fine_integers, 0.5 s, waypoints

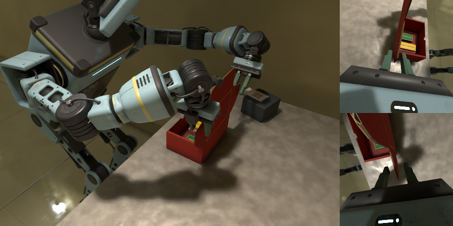R 647 -134 192, 2 26 -96, 100 -7 0, 40. L 667 168 167, -5 -77 -64, -100 7 -1, 24. Base. Camera 873 -723 727, -39 69 -61, 87 49 0
64729,-13407,19243,-21565,-20099,-2936,3996,66697,16778,16727,16254,-17536,7727,2386,0,0,0

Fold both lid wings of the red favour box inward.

64852,-13312,18748,-21569,-20084,-2966,0,66696,16317,16380,16218,-17507,7794,0,24,4,1
